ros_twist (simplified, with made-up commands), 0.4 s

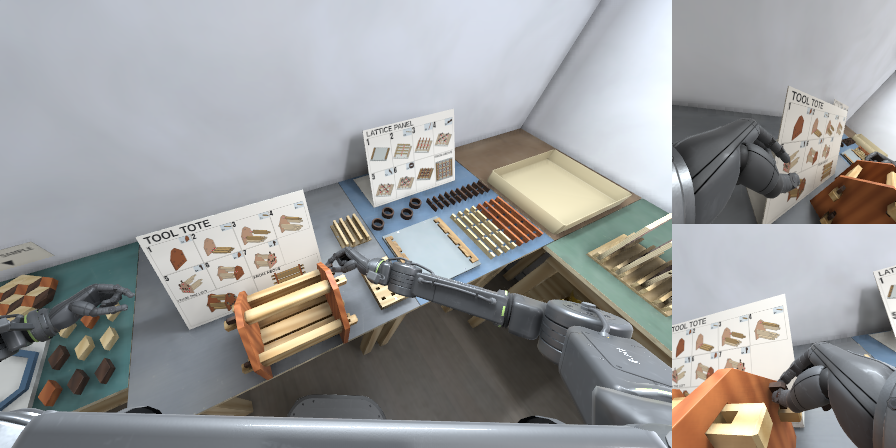R 455 25 149, -13 84 -53, 97 23 12, 0, tips 12 34 104, 14 48 106, 6 37 54, -8 34 49, -17 32 45. L 331 484 200, 7 -94 -32, -99 -11 9, 8, tips 12 -25 105, 13 -53 105, 5 -36 62, -8 -33 56, -18 -33 50. Base. Camera 129 4 737, 63 1 -78, 2 -100 0

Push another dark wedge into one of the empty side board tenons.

right_twist: {linear: {x: -0.005, y: -0.001, z: 0.005}, angular: {x: 0.03, y: -0.12, z: 0.00}}
right_gripper: {position: 0.000}
right_thumb: {thumb_x: 0.000, thumb_y: 0.000, thumb_z: 0.000}
right_index: {index_x: 0.000, index_y: 0.000, index_z: 0.000}
right_middle: {middle_x: 0.000, middle_y: 0.000, middle_z: 0.000}
right_ring: {ring_x: 0.000, ring_y: 0.000, ring_z: 0.000}
right_little: {little_x: 0.000, little_y: 0.000, little_z: 0.000}
left_twist: {linear: {x: 0.000, y: 0.000, z: 0.000}, angular: {x: 0.00, y: 0.00, z: 0.00}}
left_gripper: {position: 0.007}
left_thumb: {thumb_x: 0.000, thumb_y: 0.000, thumb_z: 0.000}
left_index: {index_x: 0.000, index_y: 0.000, index_z: 0.000}
left_middle: {middle_x: 0.000, middle_y: 0.000, middle_z: 0.000}
left_ring: {ring_x: 0.000, ring_y: 0.000, ring_z: 0.000}
left_little: {little_x: 0.000, little_y: 0.000, little_z: 0.000}
cmd_vel: {linear: {x: 0.000, y: 0.000}, angular: {z: 0.000}}
